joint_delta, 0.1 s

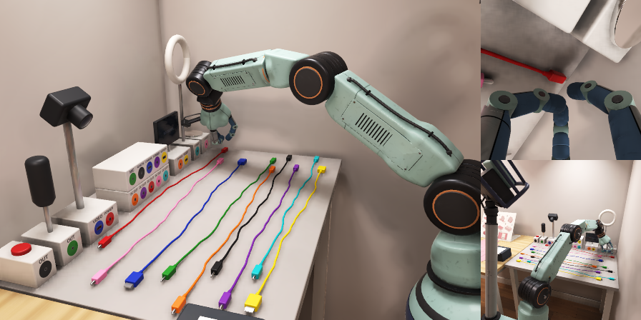R joints 20 38 51 -29 68 78, 612 -343 52, 1 -55 -84, 2 -84 55, 8, tips 0 -3 132, 15 8 146, -15 8 146. Torso joints 51. Base. Camera 149 843 446, 30 -89 -35, -95 -32 -2

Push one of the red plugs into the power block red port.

R500500500500500500503t500500499i502501501m498501501
